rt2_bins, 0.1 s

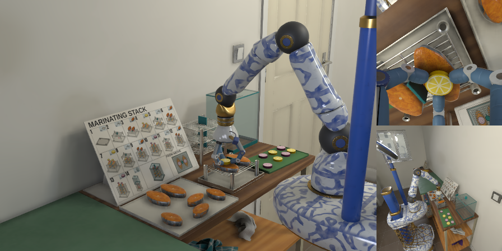R 441 66 78, -1 -1 -100, 87 50 -1, 34, tips 0 -25 132, 21 12 132, -22 12 132. Base. Camera -463 1278 704, 63 -71 -30, -75 -66 -1

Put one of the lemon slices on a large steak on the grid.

0 128 128 127 128 128 128 222 128 128 128 128 128 128 128 128 128 128 128 128
